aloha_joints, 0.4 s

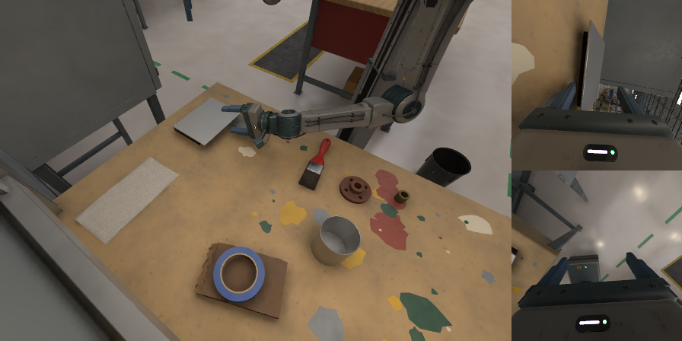R joints 48 0 68 0 -116 0, 725 -240 204, 0 0 -100, 0 -100 0, 110. L joints 1 17 88 81 -36 -159, 625 263 59, 81 -52 -28, 23 -15 96, 78. Torso joints 915. Camera 653 861 596, -12 -57 -81, -98 17 2
[0.012, 0.302, 1.542, 1.412, -0.632, -2.775, 0.71, 0.839, 0.000, 1.182, 0.000, -2.018, 0.000, 1.00, 0.915]

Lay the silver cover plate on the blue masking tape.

[0.078, 0.244, 1.477, 1.359, -0.646, -2.780, 0.71, 0.840, 0.000, 1.180, 0.000, -2.017, 0.000, 1.00, 0.915]
